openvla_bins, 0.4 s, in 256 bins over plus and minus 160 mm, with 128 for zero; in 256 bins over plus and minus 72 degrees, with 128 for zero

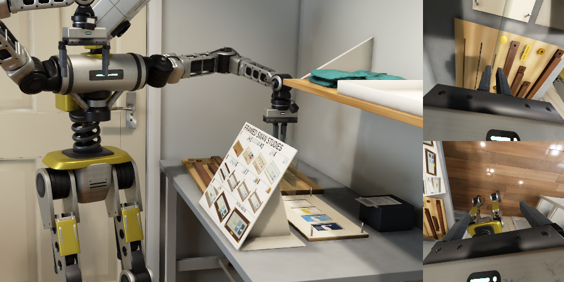R -349 -191 1711, -3 98 20, -82 10 -57, 110. L 235 6 2159, -3 98 19, -98 1 -21, 13. Base. Camera 600, 3 -98 -20

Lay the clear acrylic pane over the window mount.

128 128 128 128 128 128 255 119 116 167 107 128 123 29 128 128 128
